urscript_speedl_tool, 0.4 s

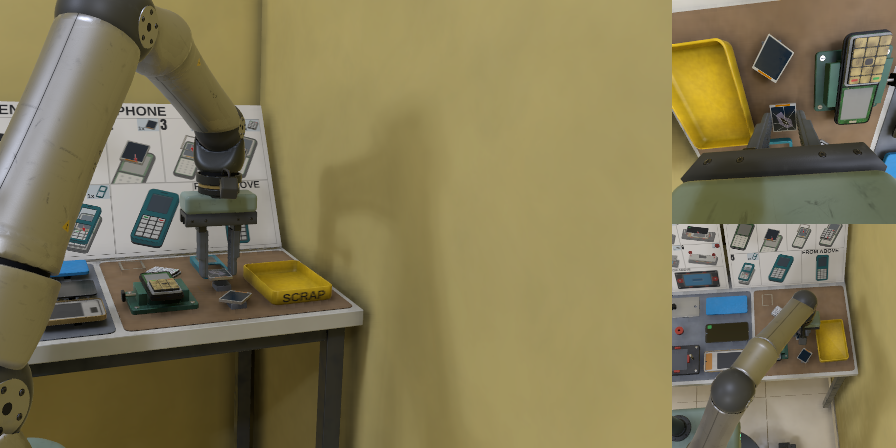R -171 334 1087, 0 100 0, -92 0 -40, 35. Camera 369, 1 23 97, 100 -5 0

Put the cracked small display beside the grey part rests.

speedl(in_tool([-0.001, -0.012, 0.029, 0.00, 0.00, 0.00]), a=5)
rq_move(151)
